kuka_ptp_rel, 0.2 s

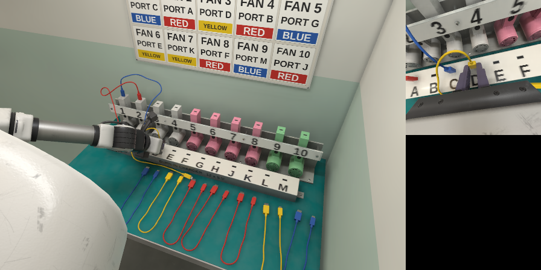R joints -79 103 115 123 144 39 102, 754 163 57, 70 3 -72, 4 -100 0, 16. Torso joints 643. Base. Camera 186 -261 691, 69 31 -65, 40 -92 -1

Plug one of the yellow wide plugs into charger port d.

GRIP(29.6)
